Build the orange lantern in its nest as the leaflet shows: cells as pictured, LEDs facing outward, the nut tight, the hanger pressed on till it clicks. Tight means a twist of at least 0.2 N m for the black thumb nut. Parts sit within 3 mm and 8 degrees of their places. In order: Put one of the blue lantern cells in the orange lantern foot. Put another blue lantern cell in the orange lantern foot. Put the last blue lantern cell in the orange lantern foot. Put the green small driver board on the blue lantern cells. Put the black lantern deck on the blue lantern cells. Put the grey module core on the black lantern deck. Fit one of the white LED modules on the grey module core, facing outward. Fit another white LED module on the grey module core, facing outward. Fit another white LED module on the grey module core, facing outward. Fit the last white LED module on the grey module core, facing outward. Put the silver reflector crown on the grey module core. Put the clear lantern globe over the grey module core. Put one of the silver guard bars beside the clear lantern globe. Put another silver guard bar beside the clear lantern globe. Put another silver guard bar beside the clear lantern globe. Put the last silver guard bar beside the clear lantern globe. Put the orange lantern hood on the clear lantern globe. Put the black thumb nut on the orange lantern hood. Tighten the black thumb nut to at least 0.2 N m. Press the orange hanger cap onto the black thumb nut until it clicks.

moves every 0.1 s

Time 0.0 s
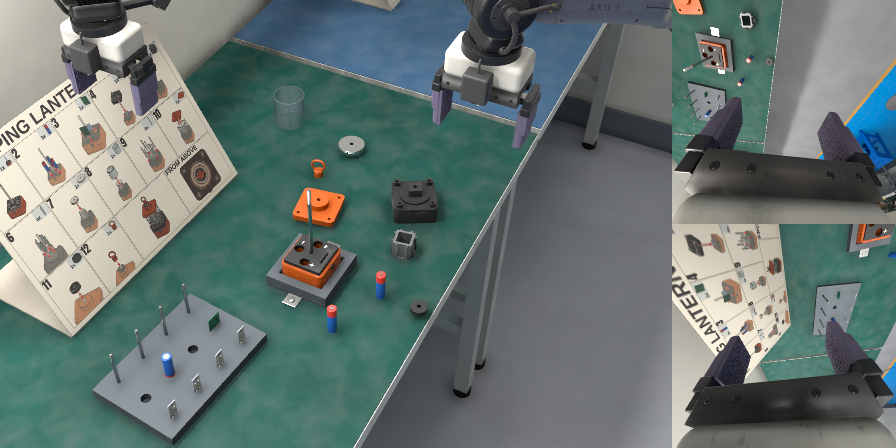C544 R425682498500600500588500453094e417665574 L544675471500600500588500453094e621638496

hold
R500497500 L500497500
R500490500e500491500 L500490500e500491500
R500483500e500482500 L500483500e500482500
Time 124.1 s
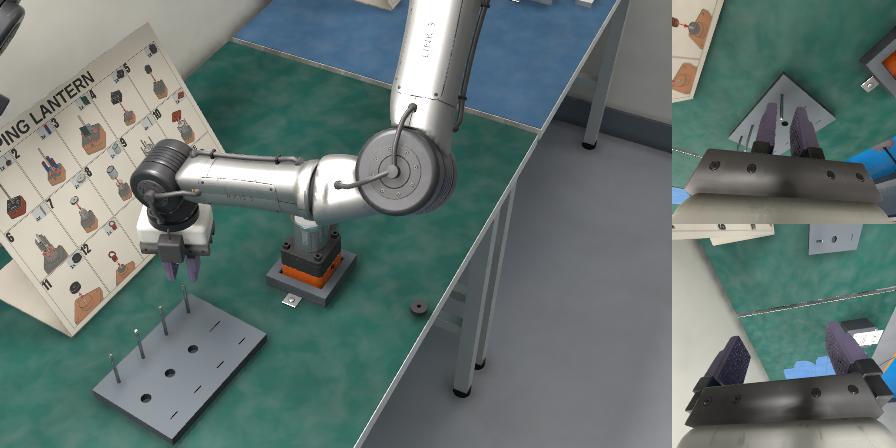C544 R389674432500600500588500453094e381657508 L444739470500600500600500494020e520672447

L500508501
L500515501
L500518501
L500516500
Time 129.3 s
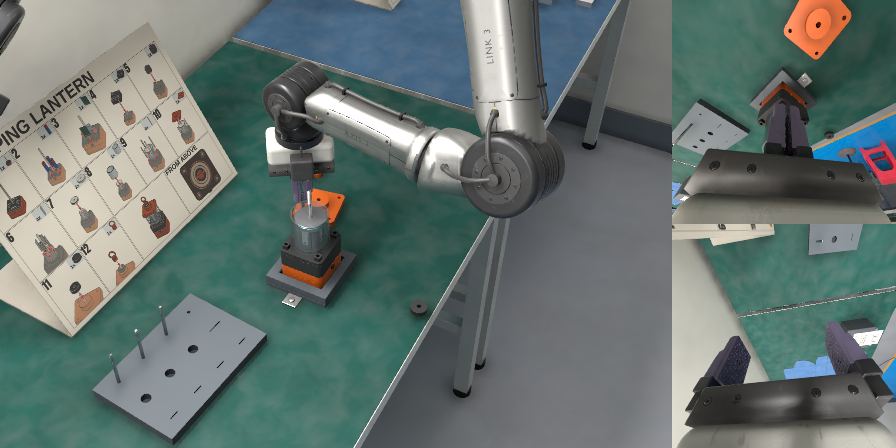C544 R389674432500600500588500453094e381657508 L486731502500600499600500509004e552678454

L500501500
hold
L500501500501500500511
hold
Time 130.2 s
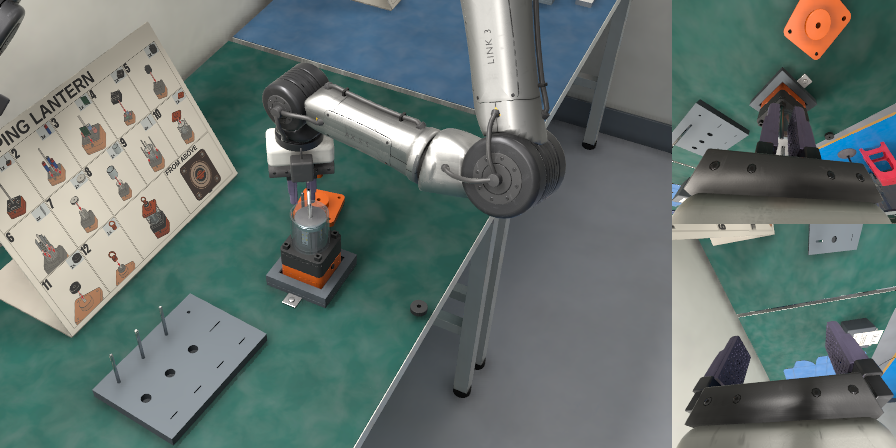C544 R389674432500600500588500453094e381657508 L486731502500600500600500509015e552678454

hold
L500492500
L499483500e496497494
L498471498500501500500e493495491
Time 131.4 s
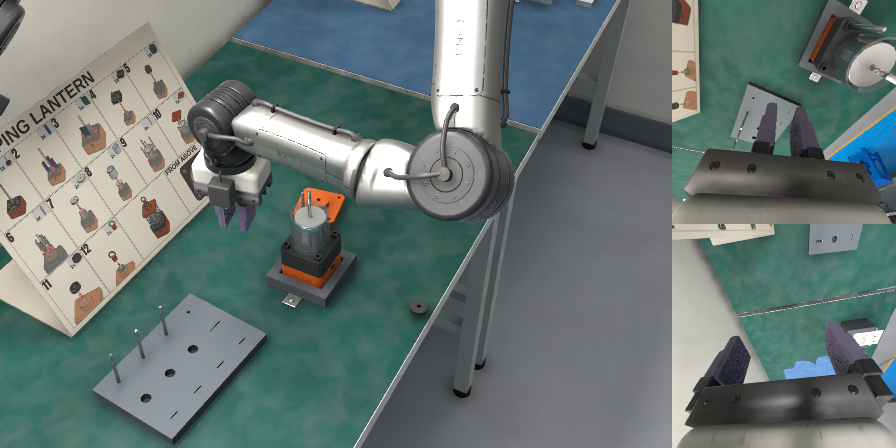C544 R389674432500600500588500453094e381657508 L464723480500600500596500471020e534667439

L462517464500519500500e472487491
L462516464500518501500e471488493
L462516464500518501500
L463516464500519500500
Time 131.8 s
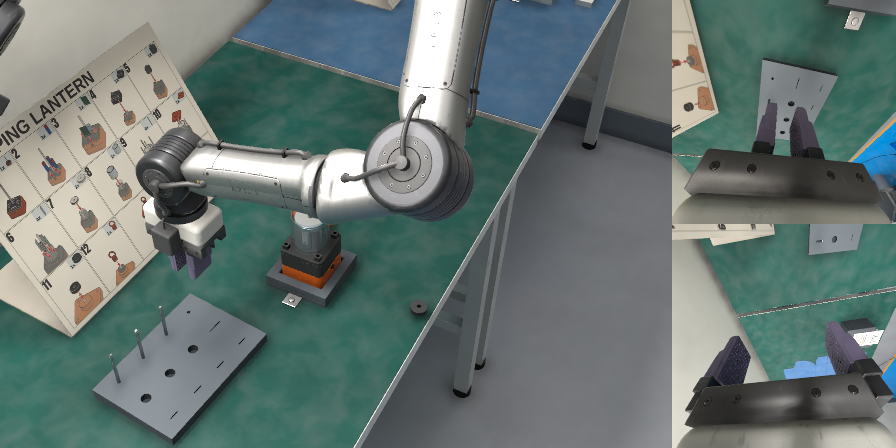C544 R389674432500600500588500453094e381657508 L446731462500600500583500444020e522662435

L464516465500519500500
L467515468500516501500
L473513473500513501500
L483512483499509500500
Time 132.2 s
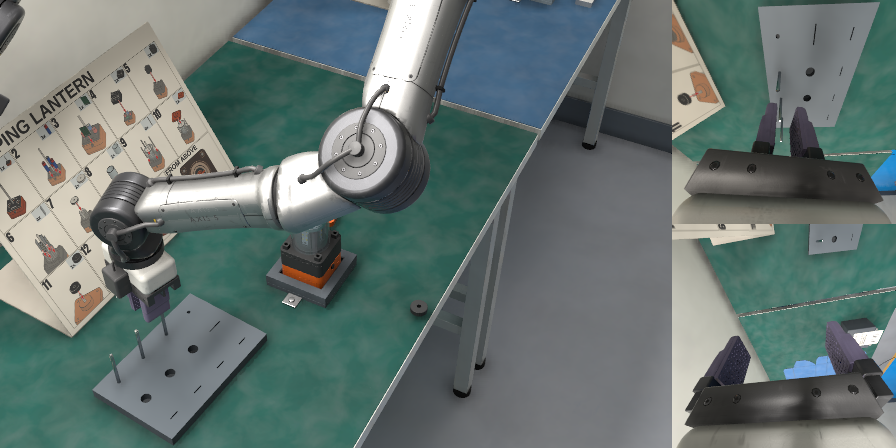C544 R389674432500600500588500453094e381657508 L435736451500600501570501428020e510659437

L491511491499505500500
L497507497
hold
L500500500
hold
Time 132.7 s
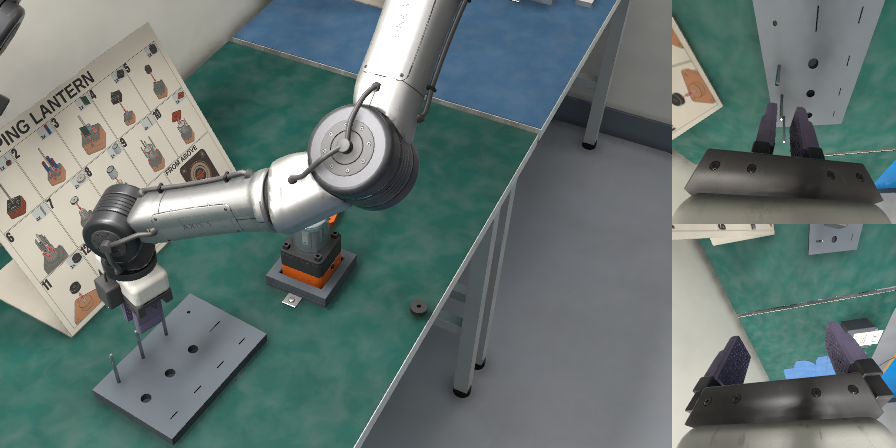C544 R389674432500600500588500453094e381657508 L432739448500600500567500425020e507660439

hold
hold
L500500501
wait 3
L500508500500501500500
L500515501e495503506
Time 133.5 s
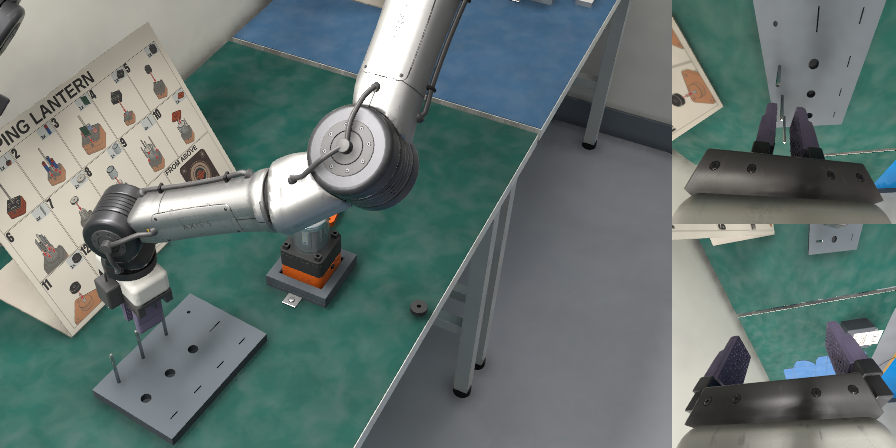C544 R389674432500600500588500453094e381657508 L432740448500600500566500425020e506660439

L500519501
L500516500
L500510499
L500503500
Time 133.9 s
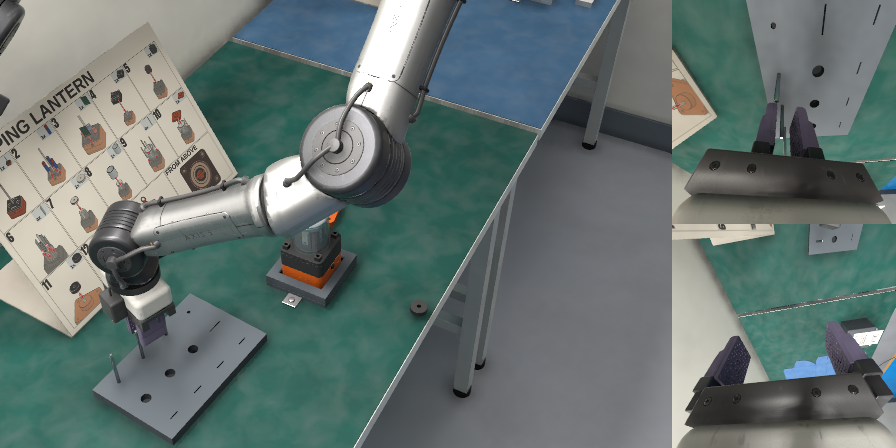C544 R389674432500600500588500453094e381657508 L432746449500600500566500425020e505662442

hold
L500500500500500500480
hold
L500500500
hold
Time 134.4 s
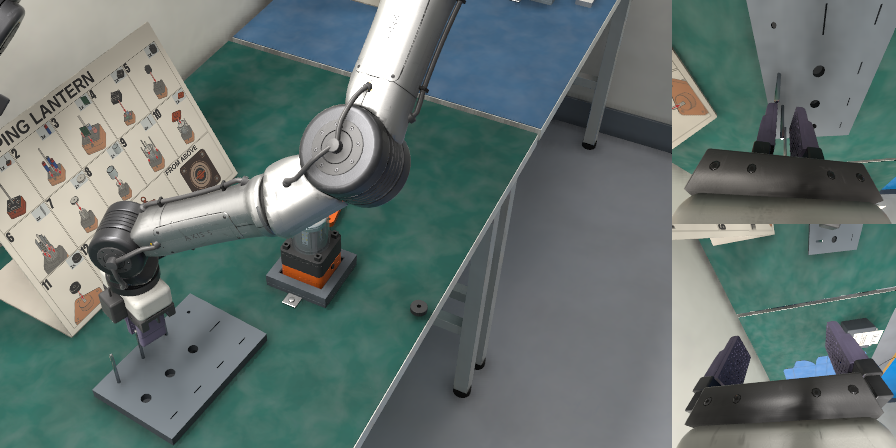C544 R389674432500600500588500453094e381657508 L432746449500600500566500425015e504662442

hold
hold
hold
hold
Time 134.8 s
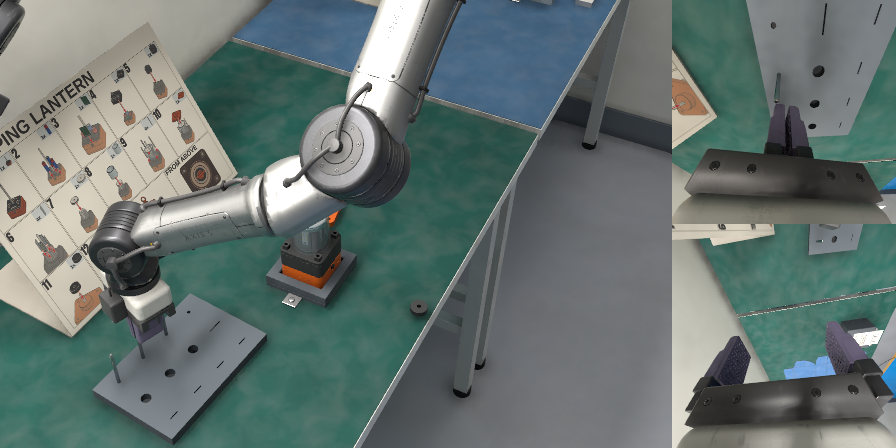C544 R389674432500600500588500453094e381657508 L432746449500600500566500425004e505662442

hold
hold
L500492500
L500482500
L500471500
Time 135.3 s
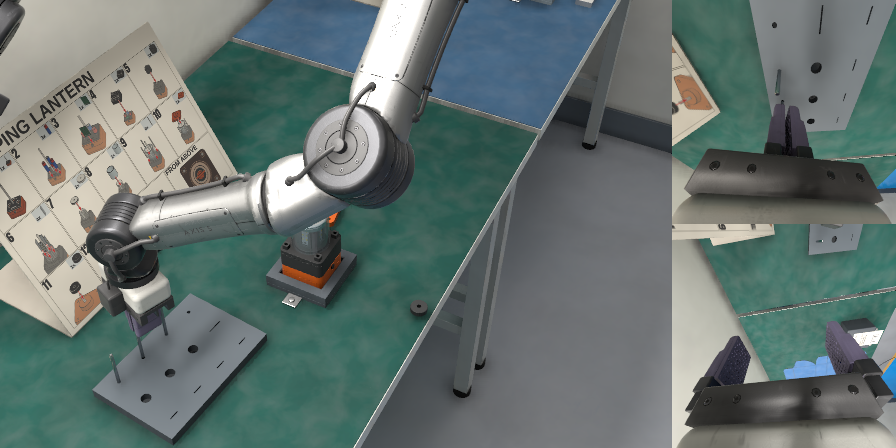C544 R389674432500600500588500453094e381657508 L432742449500600500566500425004e506661440

L502465501501502500500
L511471505501510500500e513485481
L522480509500520500500
L532489513500529499500
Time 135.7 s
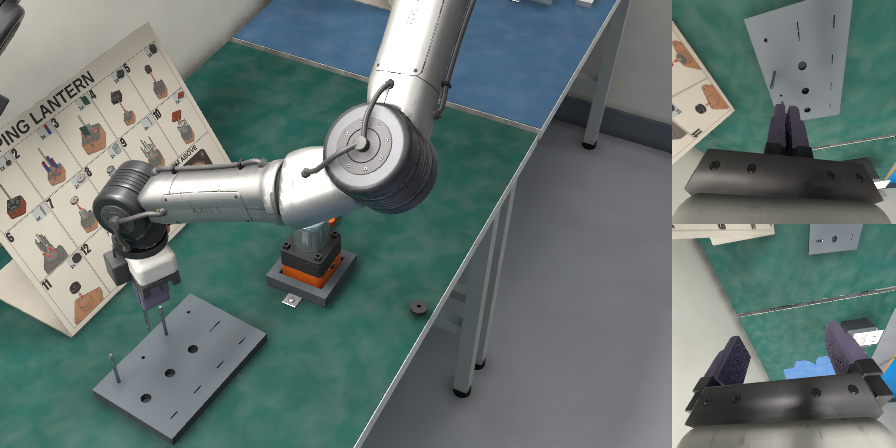C544 R389674432500600500588500453094e381657508 L437731451499600500555500416004e511655433

L537491516500535499500
L543493519500540500500
L548494521500545500500e527483482
L551494522500547499500e524481483
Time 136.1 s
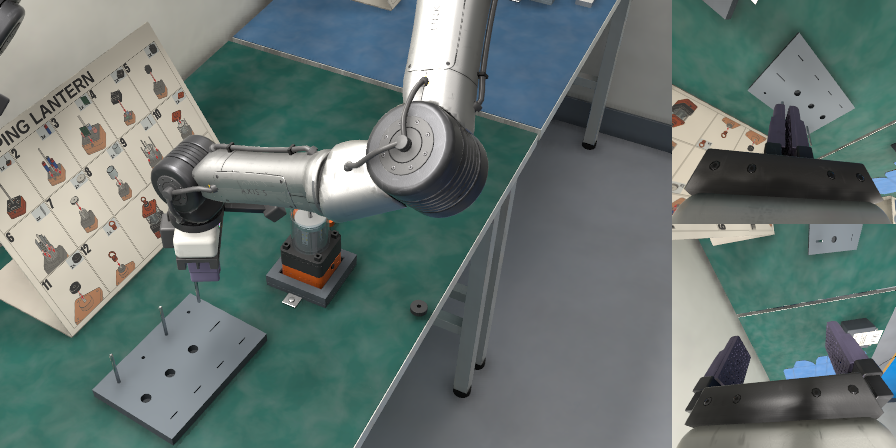C544 R389674432500600500588500453094e381657508 L454728458499600500502500400004e522650426

L550493522500548499500e522481485
L550494522500548499500e520482487
L550495522500547500500e517482489
L548495521501544500500
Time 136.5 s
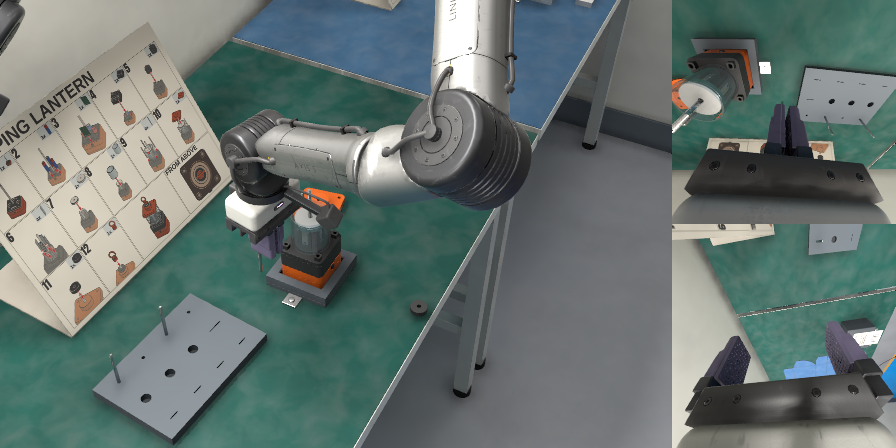C544 R389674432500600500588500453094e381657508 L477725469499600500432499427004e531643421

L544494519501541499500e517490494
L537496516500535499500e523501499
L530498513500528500500e525508504
L519503509500518500500e518508504
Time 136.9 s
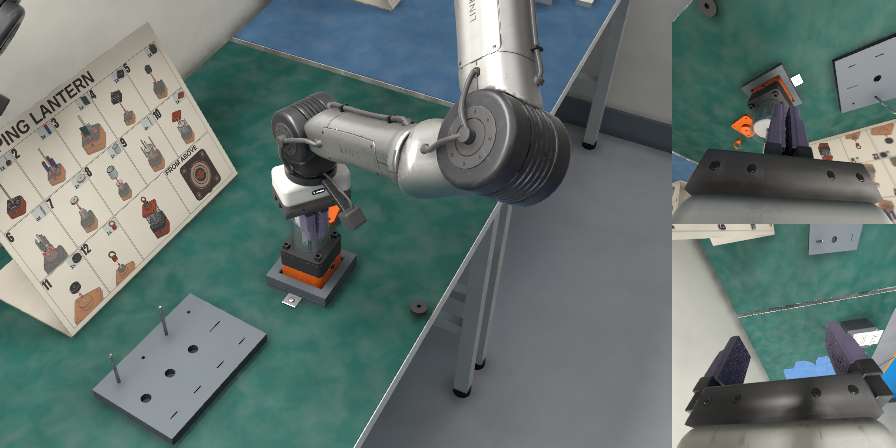C544 R389674432500600500588500453094e381657508 L492723475500600500406500465004e540641420

L510507504500510500500
L503506501
hold
hold
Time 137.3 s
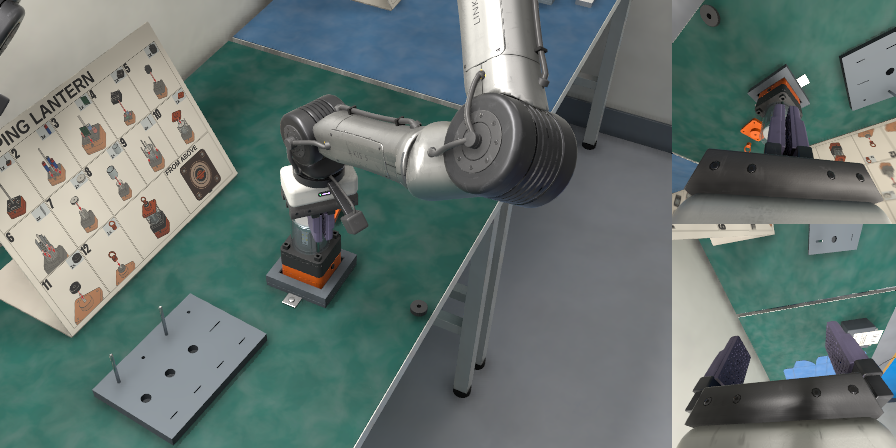C544 R389674432500600500588500453094e381657508 L493725476500600500404500470004e542643421

hold
L500503500e502504502
L500505500e505508505
L500507501e507510506
L500507500e507509506
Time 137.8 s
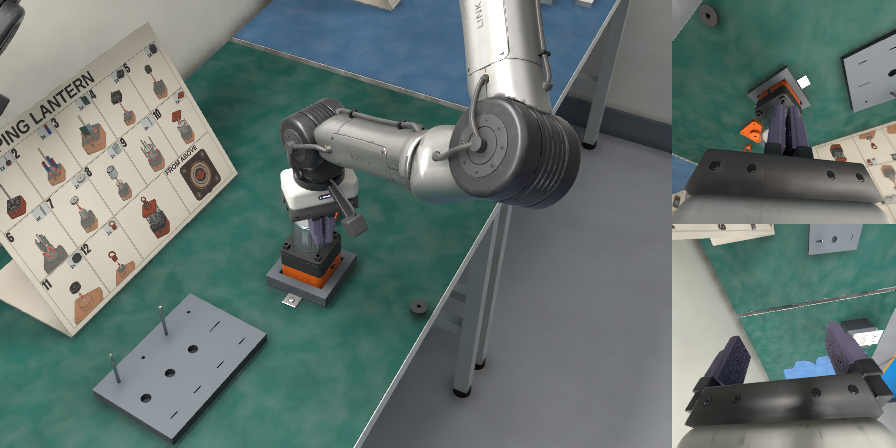C544 R389674432500600500588500453094e381657508 L493727476500600500405500470004e544645422

Le504506504
hold
hold
hold
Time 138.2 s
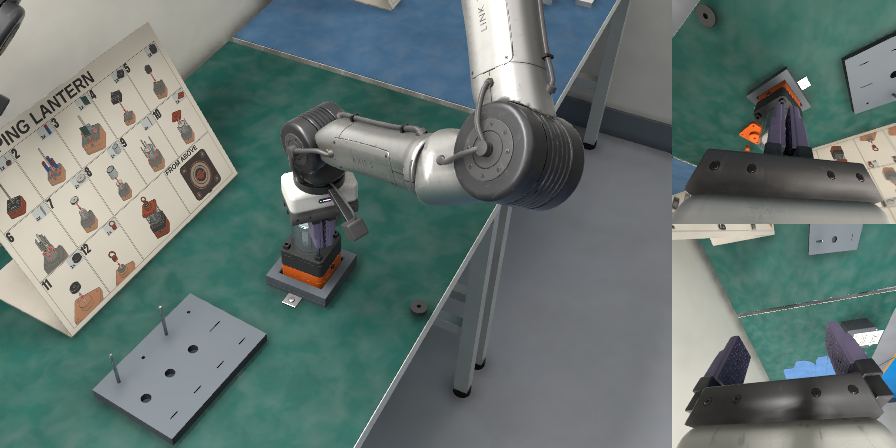C544 R389674432500600500588500453094e381657508 L493728476500600500405500470004e545647423

hold
L499505500
L500510500
L500509501
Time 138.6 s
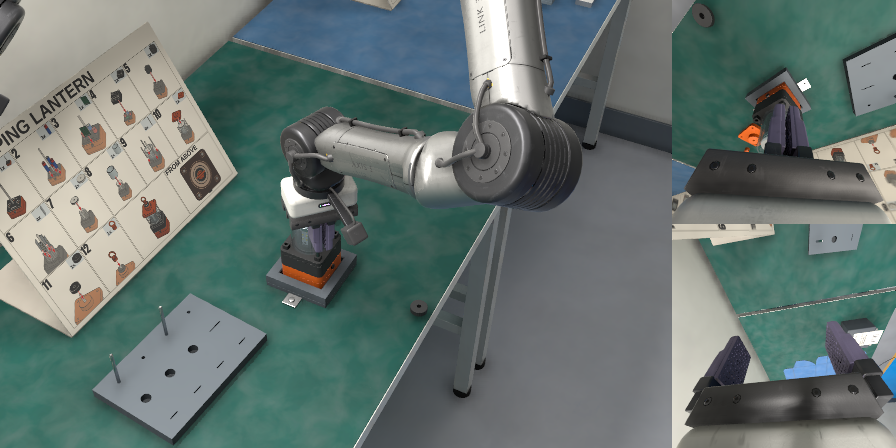C544 R389674432500600500588500453094e381657508 L493730476500600500405500470004e545648424

hold
hold
hold
L500502500500500500511
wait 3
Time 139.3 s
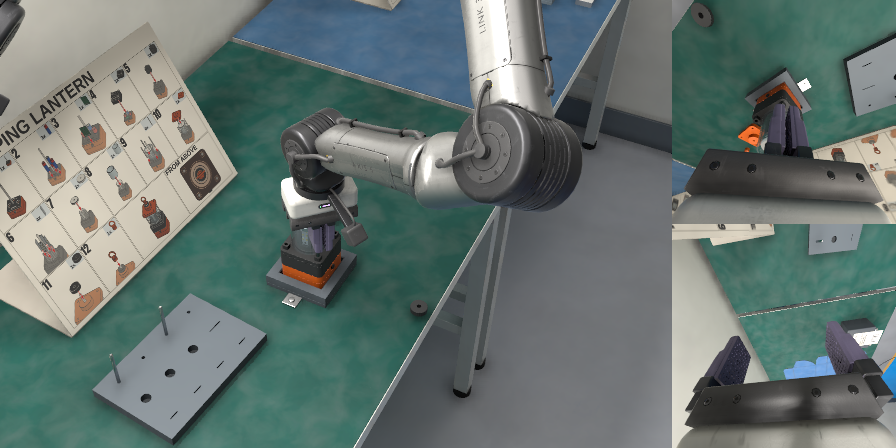C544 R389674432500600500588500453094e381657508 L493731476500600501405500470004e545648424

hold
hold
hold
hold
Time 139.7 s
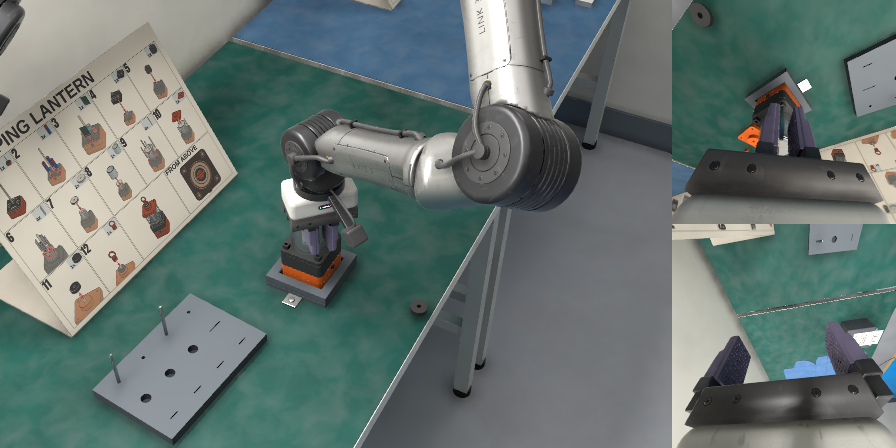C544 R389674432500600500588500453094e381657508 L493731476500600500405500470015e545648424

hold
L500492500
L500484500
L497474498
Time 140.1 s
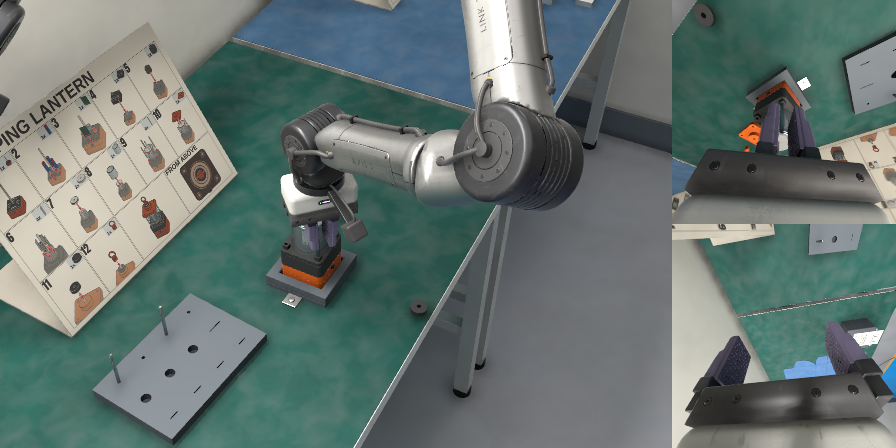C544 R389674432500600500588500453094e381657508 L493728476500600500405500470015e545647423

L491470496500501500500
L475481490
L460497485500502500505
L451508482500503500500
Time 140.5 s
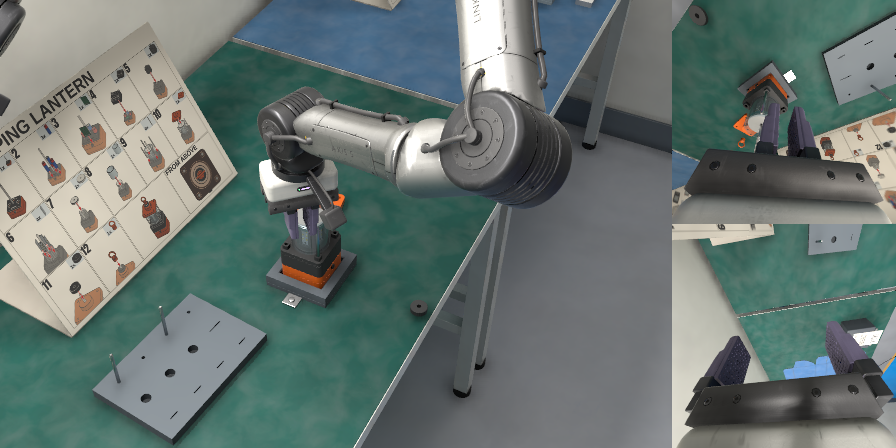C544 R389674432500600500588500453094e381657508 L484721472500600500404500472015e539642421

L450510481500503500500
L452510480500502500500
L452510480500502500500
L451510480500503500500
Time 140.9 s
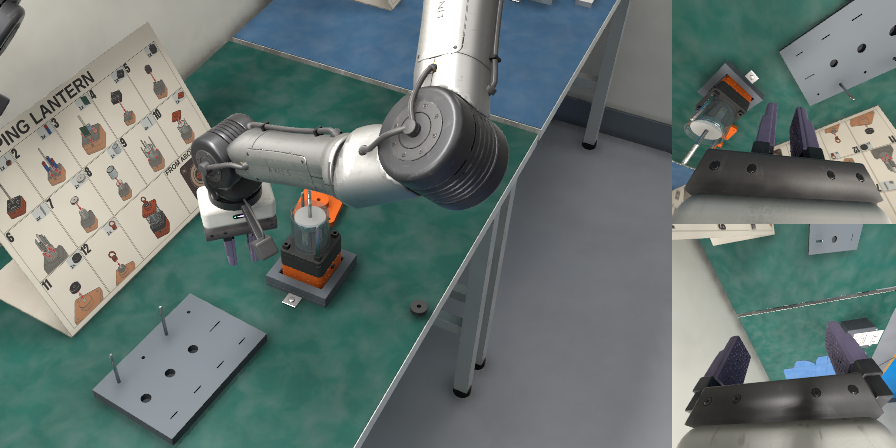C544 R389674432500600500588500453094e381657508 L464725464500600500403500475020e524642422

L451510481500503500500
L452511481499502500500
L454512482499502501500e464502513
L464517486500502501500
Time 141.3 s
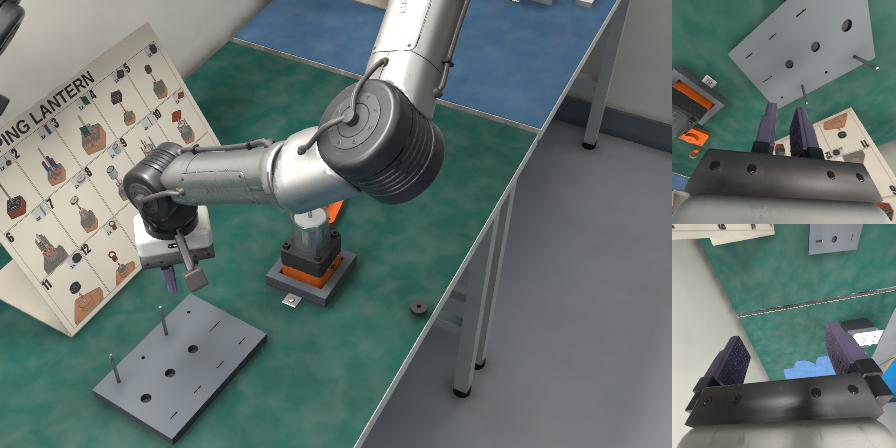C544 R389674432500600500588500453094e381657508 L444730456500600500402500479020e508643426

L475522490
L489523495
L497518499
L501510500
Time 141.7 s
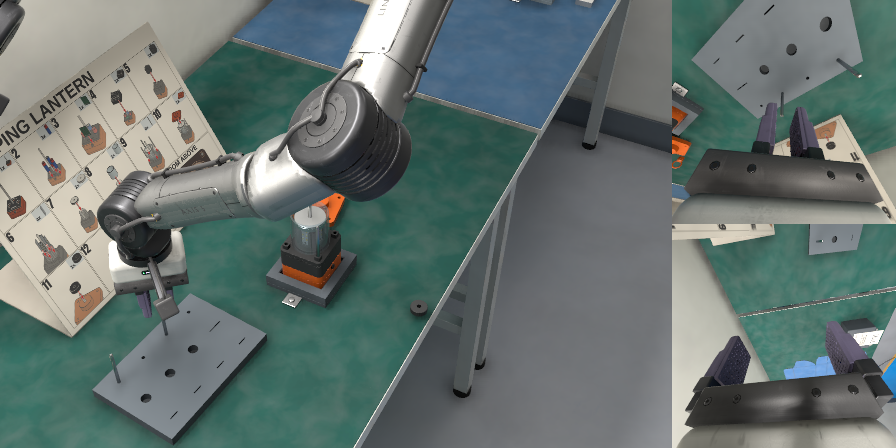C544 R389674432500600500588500453094e381657508 L437738453500600500402500480020e503648431

hold
hold
hold
L500508499
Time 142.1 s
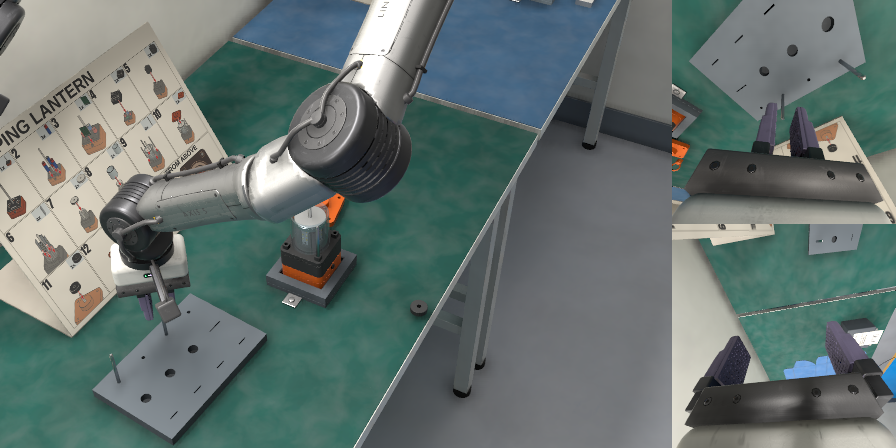C544 R389674432500600500588500453094e381658508 L437739453500600500402500480020e503648431

L500515499
L500518500500501500500
L500516500
L500510500499500500500
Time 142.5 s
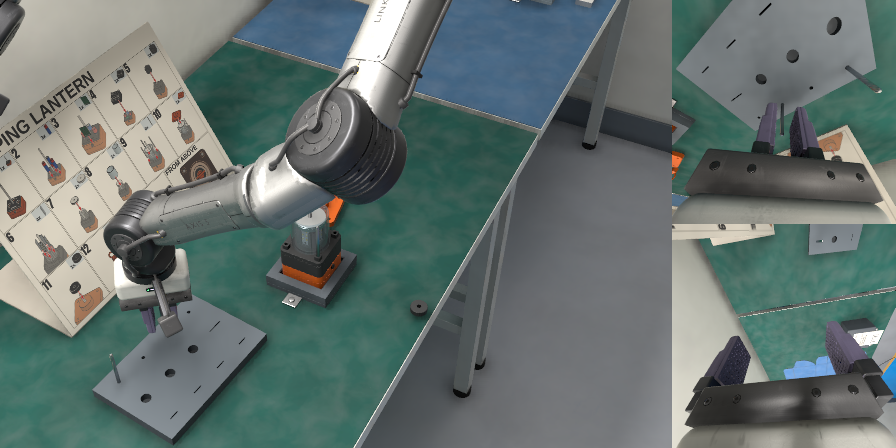C544 R389674432500600500588500453094e381658508 L437746453500600500402500481020e502652435

hold
hold
L501500500500500500480
hold
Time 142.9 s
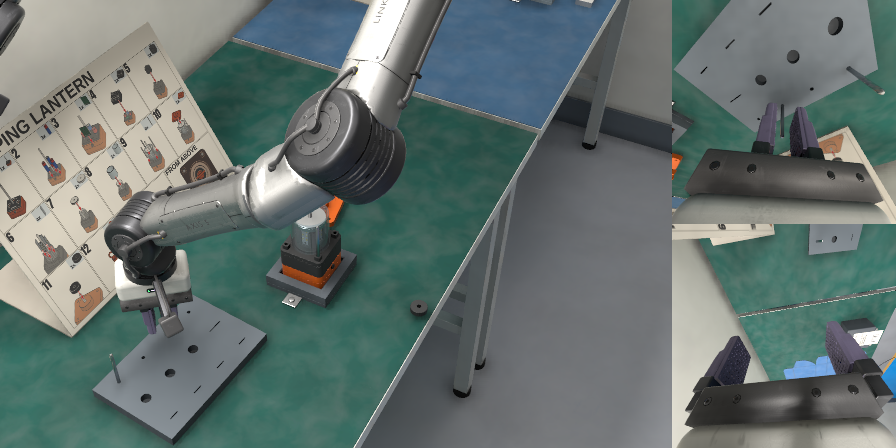C544 R389674432500600500588500453094e381658508 L437746453500600499402500480020e501653435

L500500500
hold
hold
hold
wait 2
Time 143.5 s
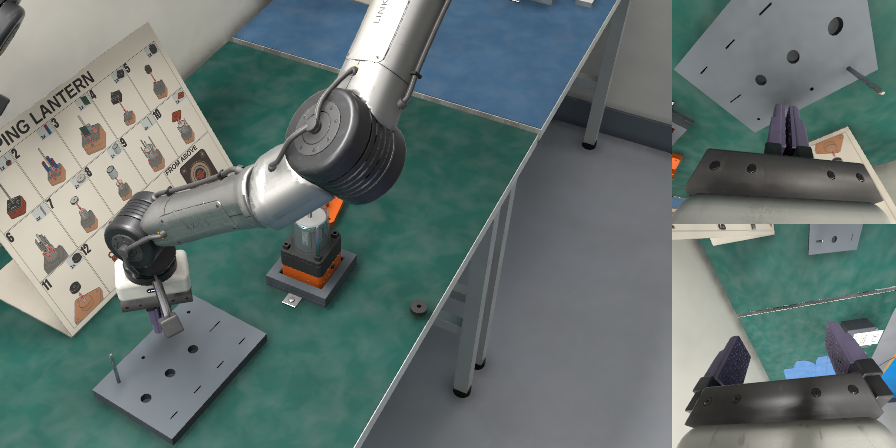C544 R389674432500600500588500453094e381658508 L437746453500600500402500480004e502653435

L500492500
L500482500
L502470501500502500500
L506464504500505500500e506476482
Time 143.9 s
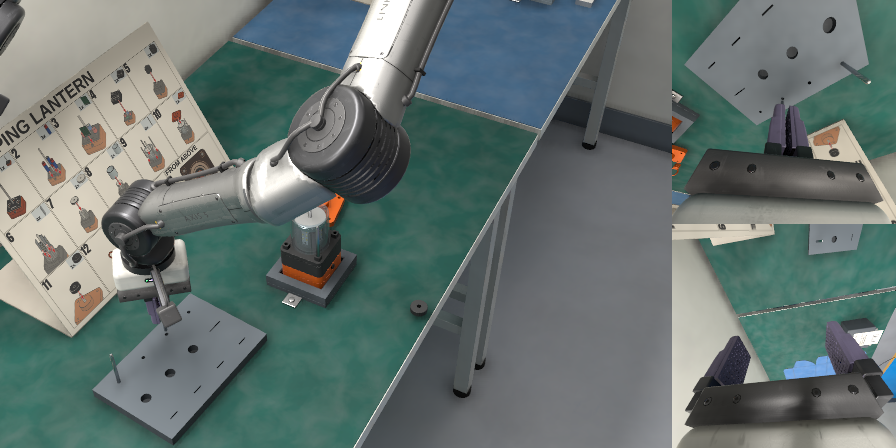C544 R389674432500600500588500453094e381658508 L438740453500600499402500481004e503649432

L514468510500513499500
L523478517501521499500
L533487525501529499500
L539490530500534500500
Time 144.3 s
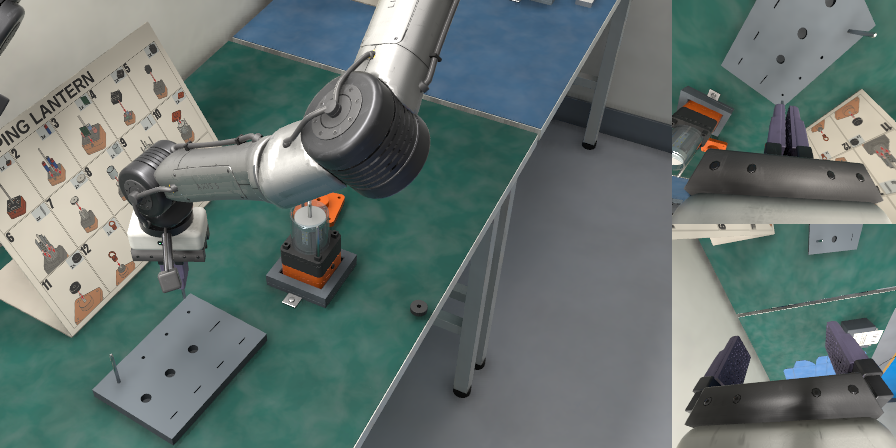C544 R389674432500600500588500453094e381657508 L446729460500600500400500509004e507641425

L542491533500538500500
L544491535500540499500
L544492534501540499500e507494495
L542492532501538499500e511502497
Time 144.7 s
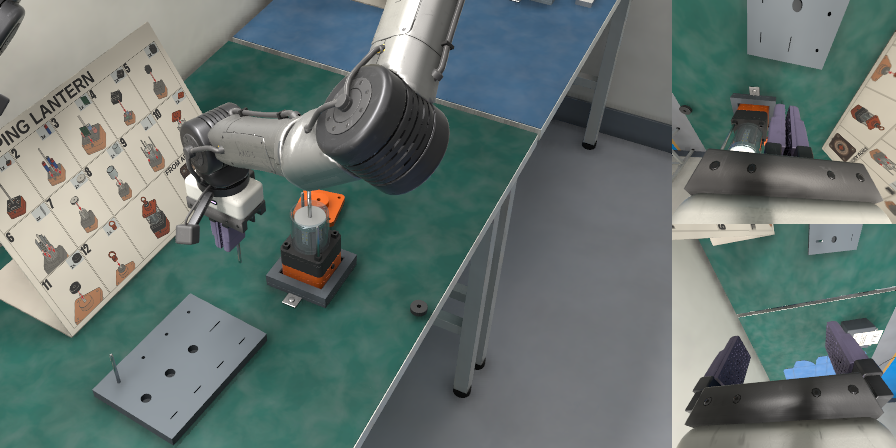C544 R389674432500600500588500453094e381657508 L464725474500600500420500560004e511637422

L537494528500533500500e516510500
L529496523500526500500e518515502
L518501515500517500500e516516504
L509506507500509500500e511514504
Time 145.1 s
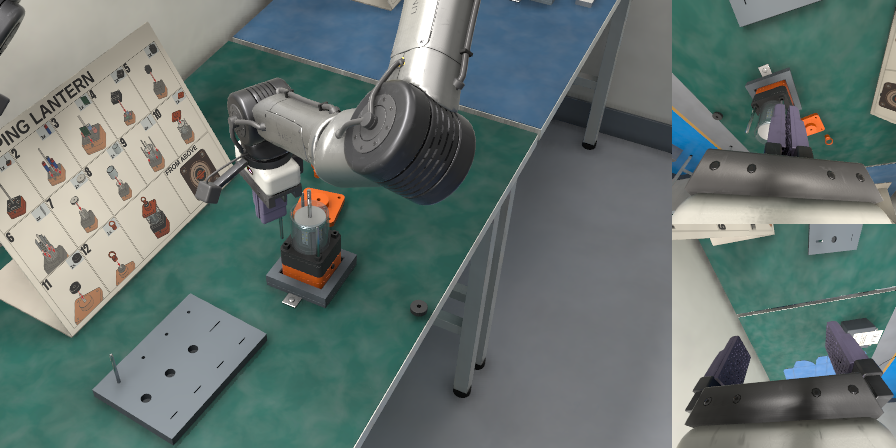C544 R389674432500600500588500453094e381657508 L475723483500600500447500585004e518642423

L503506503e505508503
L501503501e502503501
hold
hold
hold
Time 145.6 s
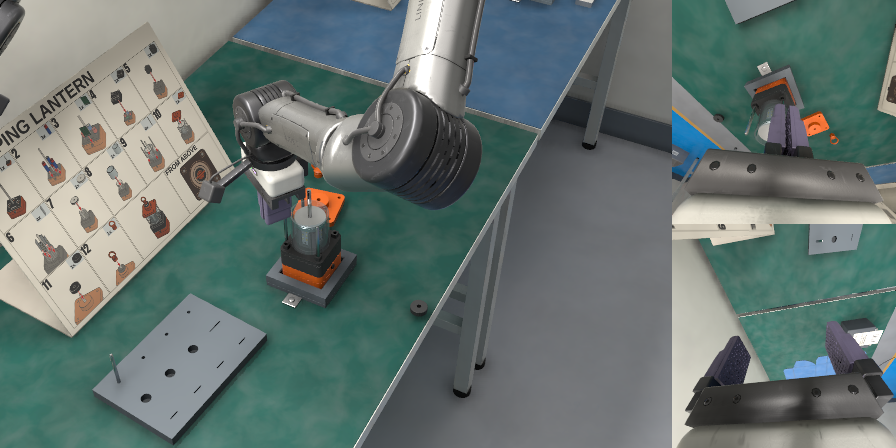C544 R389674432500600500588500453094e381657508 L477725484499600500451500587004e519644424

L500502499
L499505499
L500507500
L500507501
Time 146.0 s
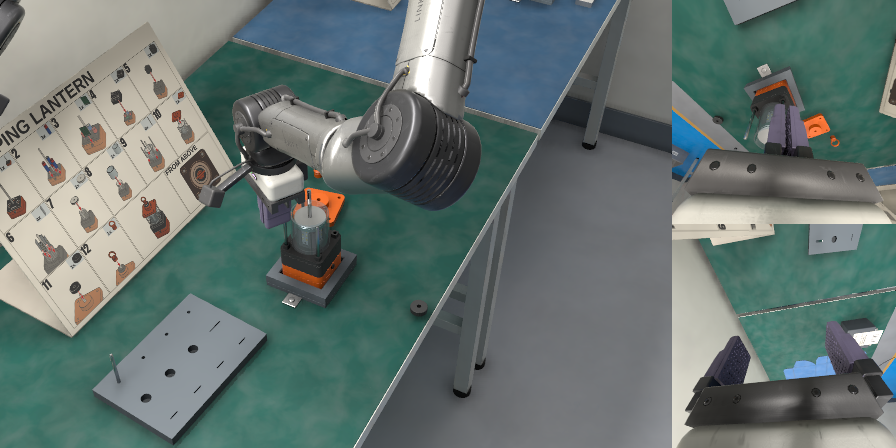C544 R389674432500600500588500453094e381657508 L477727484500600500451500587004e519645424

hold
hold
hold
L500506500
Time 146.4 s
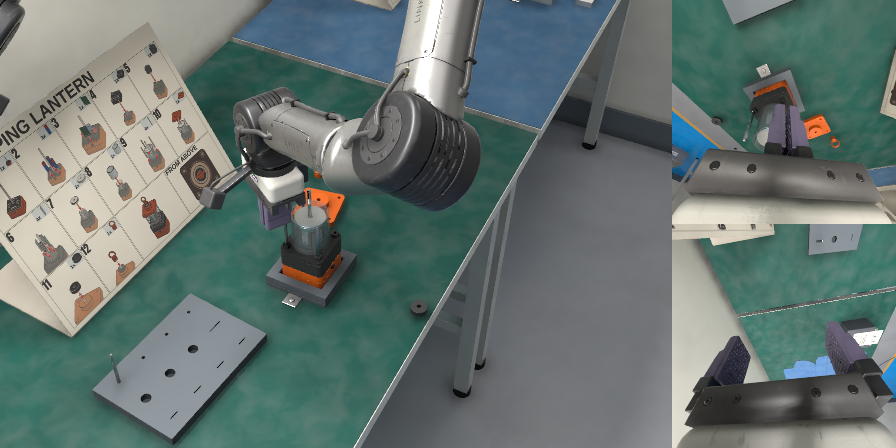C544 R389674432500600500588500453094e381657508 L477728484500600500451500587004e519645424

L500510500
L500508500
hold
hold
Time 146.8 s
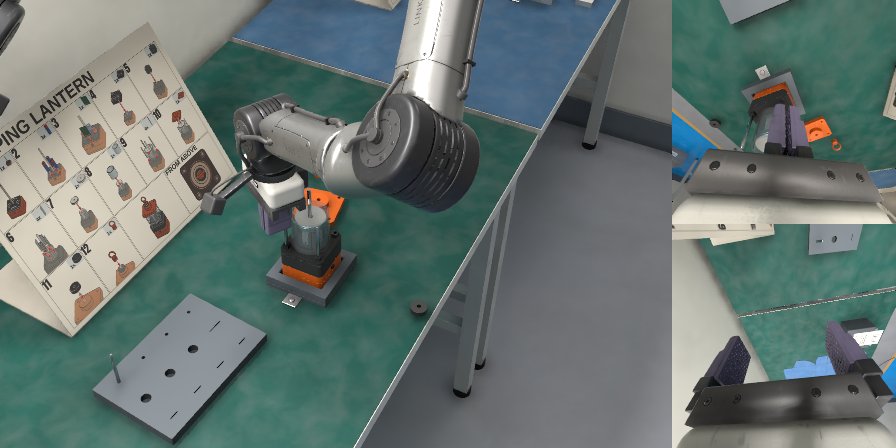C544 R389674432500600500588500453094e381657508 L477731484500600500451500587004e519647425

L500501499500500500512
hold
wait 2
L500501500
hold
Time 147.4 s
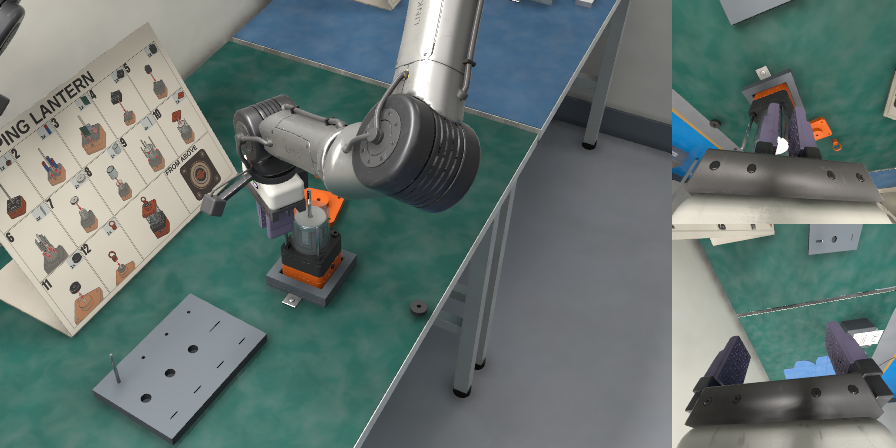C544 R389674432500600500588500453094e381657508 L477731484500600500451500587016e519647425

hold
hold
hold
L498494499500498500500
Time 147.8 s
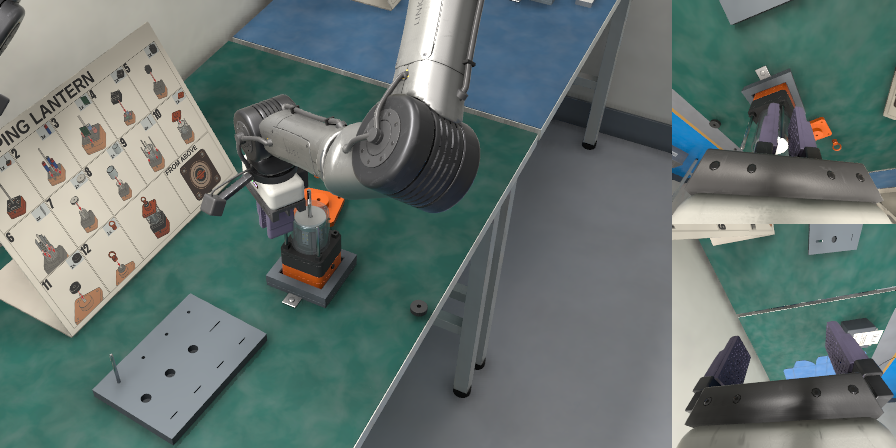C544 R389674432500600500588500453094e381657508 L477731484500600500451500587016e519647425

L496490496500495500500
L491492490500487500500
L485497486500479500505
L479502481500469500500
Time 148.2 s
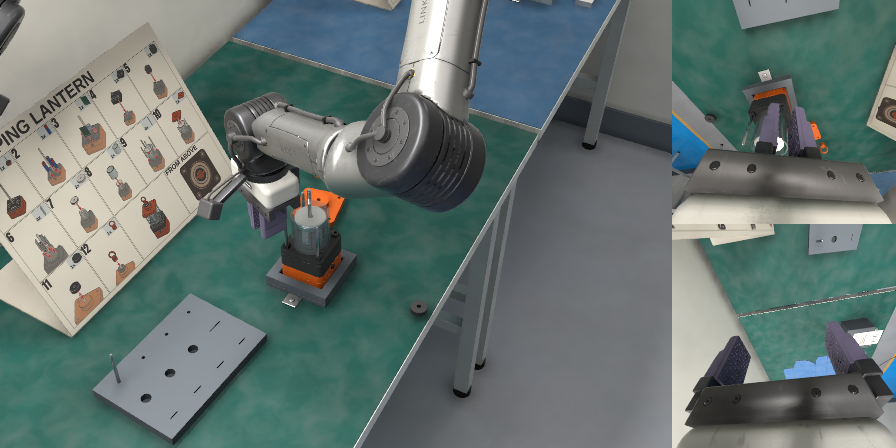C544 R389674432500600500588500453094e381657508 L473728481500600500437500578016e521646424

L473504476500462500500
L469506471500455500500
L466506468500451500500
L465507466500449500500
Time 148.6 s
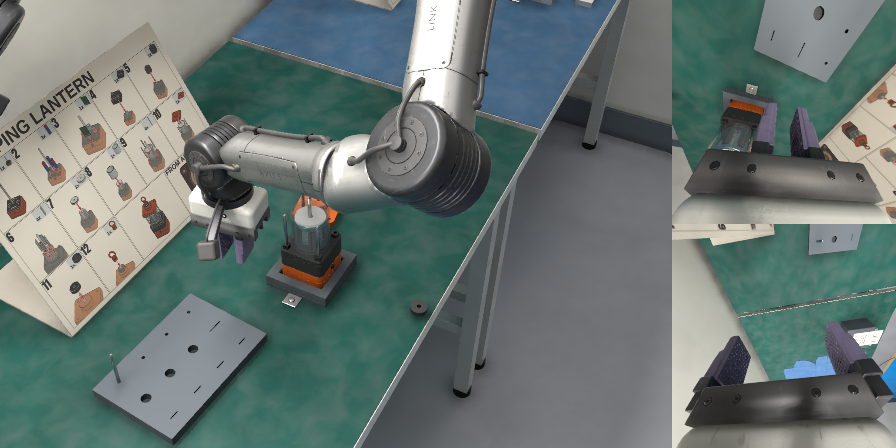C544 R389674432500600500588500453094e381657508 L463730471500600500406500535021e523651427

L464507466500448500500
L464507466500448500500
L464507467499448501500
L464507467499448501500
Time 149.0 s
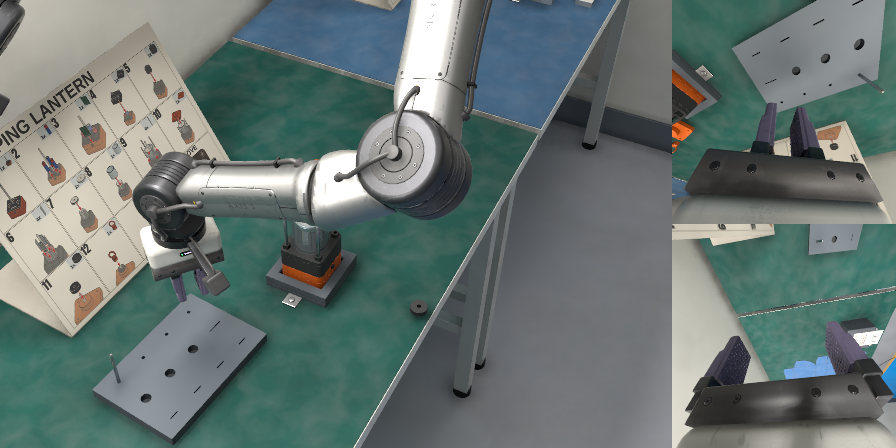C544 R389674432500600500588500453094e381657508 L447733455500600500412501453021e519657432

L464507467499449500500e477509515
L466506468500452500500e474506514
L468505472499456501500
L474505477499463501500
